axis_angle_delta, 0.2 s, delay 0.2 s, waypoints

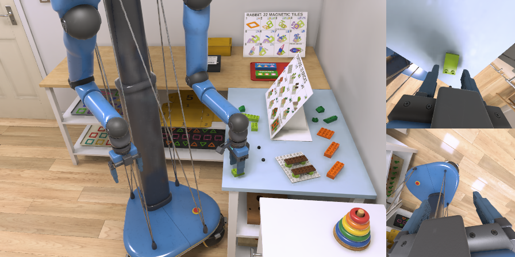R 180 -212 863, 0 0 -100, 0 -100 0, 94. L 358 190 807, 0 0 -100, 98 -20 0, 50. Base. Camera 1100 -466 1756, -68 42 -60, 55 83 -5

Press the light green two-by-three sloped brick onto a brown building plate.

right position: 0.0 0.0 0.0
left position: 0.0 0.0 -3.0; rotation: 0.58 -0.29 -0.76 0.5
base: 0.0 0.0 0.0
